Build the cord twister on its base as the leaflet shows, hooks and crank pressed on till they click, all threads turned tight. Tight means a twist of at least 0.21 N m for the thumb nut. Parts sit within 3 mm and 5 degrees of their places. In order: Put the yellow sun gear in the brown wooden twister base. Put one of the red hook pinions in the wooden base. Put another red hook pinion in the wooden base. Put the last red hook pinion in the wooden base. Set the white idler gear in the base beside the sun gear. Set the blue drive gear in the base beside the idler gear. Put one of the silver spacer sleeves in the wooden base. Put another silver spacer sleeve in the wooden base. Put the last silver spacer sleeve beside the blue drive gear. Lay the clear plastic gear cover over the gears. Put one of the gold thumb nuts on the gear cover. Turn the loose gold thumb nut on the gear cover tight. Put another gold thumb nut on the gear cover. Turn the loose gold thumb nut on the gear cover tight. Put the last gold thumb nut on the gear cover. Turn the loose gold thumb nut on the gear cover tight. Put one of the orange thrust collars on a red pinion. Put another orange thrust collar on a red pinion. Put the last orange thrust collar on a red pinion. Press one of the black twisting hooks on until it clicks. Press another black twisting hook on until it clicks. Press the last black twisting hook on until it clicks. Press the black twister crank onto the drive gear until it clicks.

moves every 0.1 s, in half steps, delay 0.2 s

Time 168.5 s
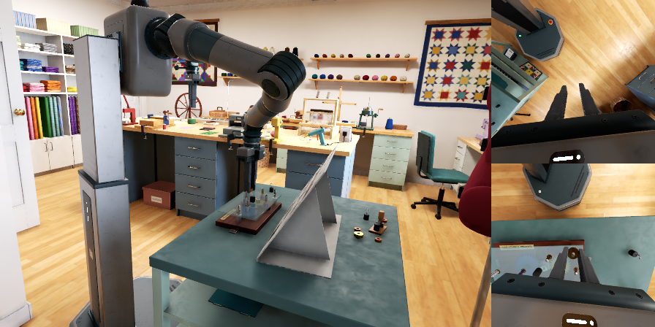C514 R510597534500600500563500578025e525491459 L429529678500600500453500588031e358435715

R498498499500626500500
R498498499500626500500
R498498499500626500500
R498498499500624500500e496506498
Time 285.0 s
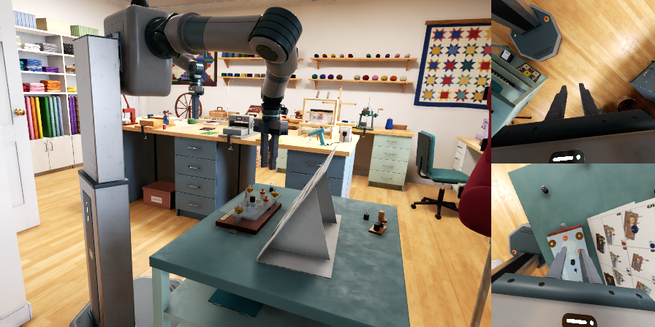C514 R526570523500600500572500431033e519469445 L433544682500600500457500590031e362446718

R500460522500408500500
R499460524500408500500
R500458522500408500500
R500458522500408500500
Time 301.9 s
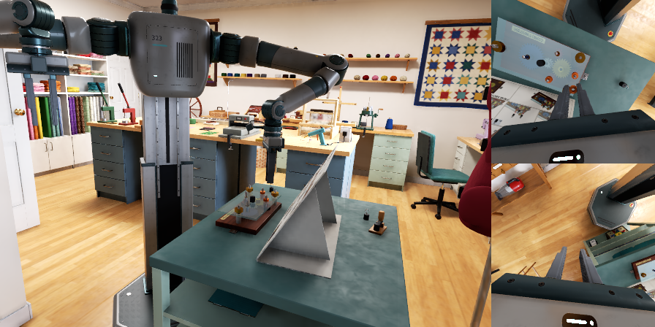C514 R372529453500600500583500555033e290469475 L526585527500600500489500599019e588479570

L434518471
L453522479
L473516491
hold
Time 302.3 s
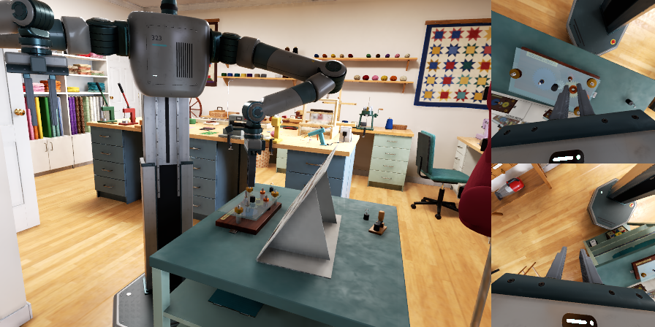C514 R371529452500600500583500555033e290469475 L509587520500600500489500599019e581487550

L499502502
L501500503
hold
hold
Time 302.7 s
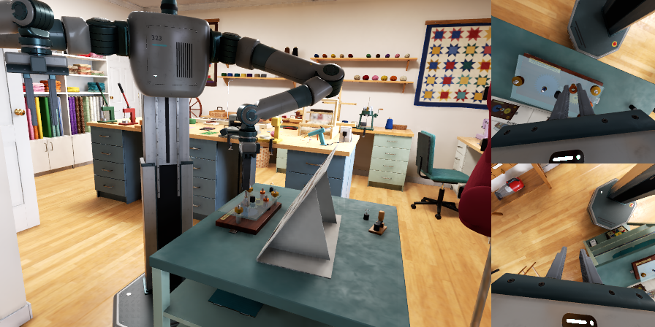C514 R371529453500600500583500555033e290469475 L506589518500600500489500599019e579490547

hold
L501500503
L504500502
hold
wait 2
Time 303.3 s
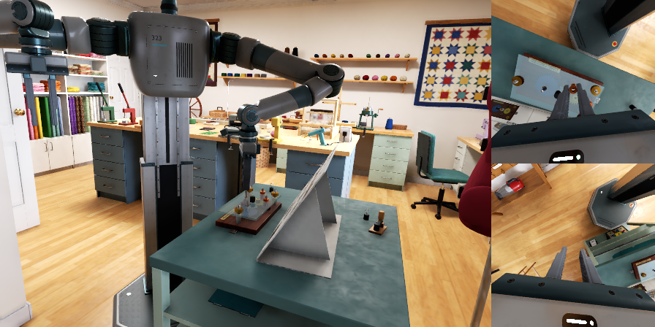C514 R371529452500600500583500555033e290469475 L506590518500600500489500599019e579490547

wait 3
L501502503
L501506503
L500508504
L500510504
L501510503
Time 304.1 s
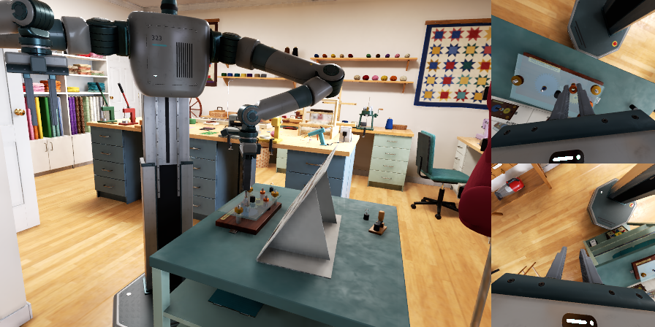C514 R371529452500600500583500555033e290469475 L506590518500600500489500599019e579490547

L501510503
L499508502
L501506503
hold
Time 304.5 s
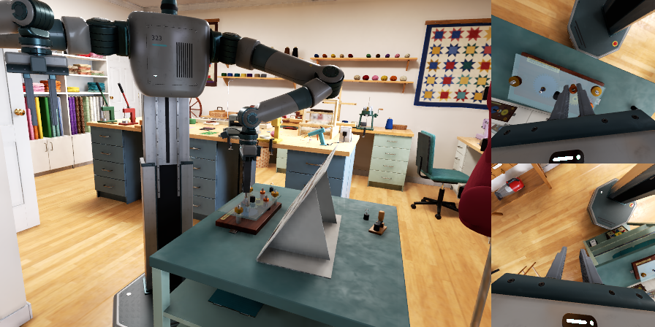C514 R371529452500600500583500555033e290469475 L506592518500600500489500599019e579491548

hold
hold
L499508502
L499516502
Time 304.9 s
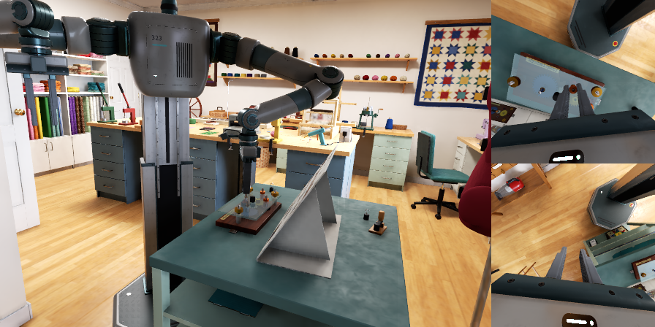C514 R371529452500600500583500555033e290469475 L506593518500600500489500599019e578492548

L499522502
L501520503
hold
L501506503498500499514
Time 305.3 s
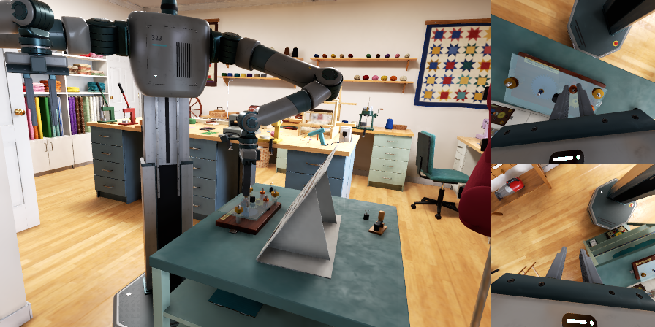C514 R371529452500600500583500555033e290469475 L506596518500600500489500599019e578493547

hold
hold
hold
hold
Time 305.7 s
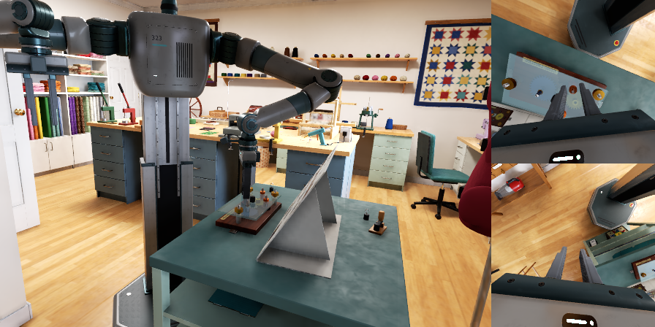C514 R371529453500600500583500555033e290469475 L506597518500600500489500599033e577494548

hold
L503472504
L510448507e515462505
L528432516500498500500
L547436530500498500505
L573450546
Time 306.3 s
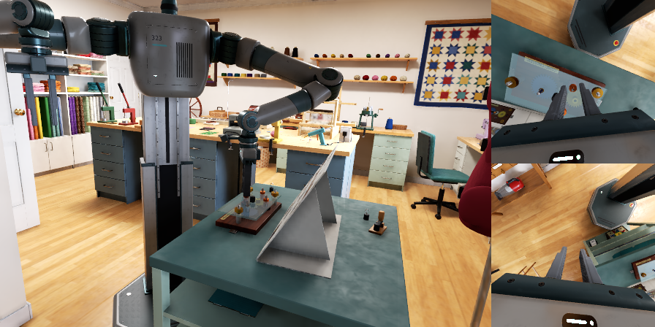C514 R371529452500600500583500555033e290469475 L507593518500600499489501599033e579492548

L593464555500498500500
L606476562e539442631
L611484560500496500500
L614486559
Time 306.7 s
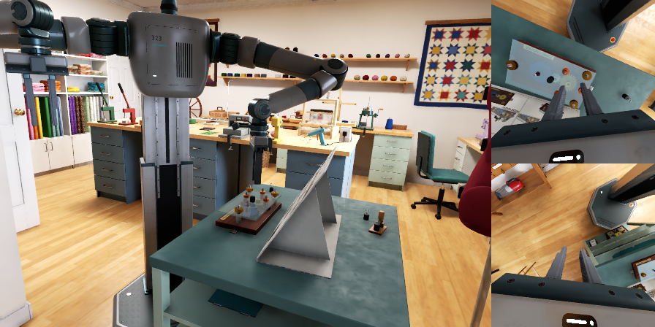C514 R371529452500600500583500555033e290469475 L518584525500600499488501599038e586482563

L617488556503496499500
L619486553501496498500
L619488548501496498500
L619488544500496500500
